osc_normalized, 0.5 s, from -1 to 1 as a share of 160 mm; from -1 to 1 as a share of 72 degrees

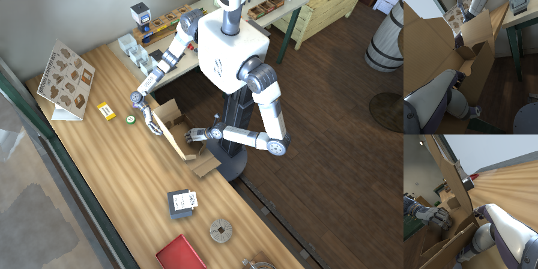R 350 -158 855, -58 71 -40, 78 63 -1, 96, tips 15 -13 123, 21 107 124, 4 106 125, -12 107 121, -28 104 102. L 248 14 811, 3 -19 -98, -67 72 -16, 58, tips 16 -14 124, 21 -83 125, 4 -91 124, -12 -84 122, -28 -82 109. Base. Camera 759 661 2244, -33 -39 -86, -77 63 2

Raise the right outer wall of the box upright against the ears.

[-0.060, 0.068, 0.029, 0.007, 0.048, -0.210, -1.00, 0.000, 0.000, 0.000, -0.002, -0.008, 0.003, 0.000, 0.000, 0.000, 0.000, 0.000, 0.000, 0.000, 0.000, 0.000, 0.000, 0.000, 0.000, 0.000, 0.000, 0.000, -0.18, -0.001, 0.007, 0.001, 0.000, -0.006, 0.000, -0.001, -0.006, 0.001, 0.000, 0.000, 0.000, 0.000, 0.000, 0.000, 0.000, 0.000, 0.000]
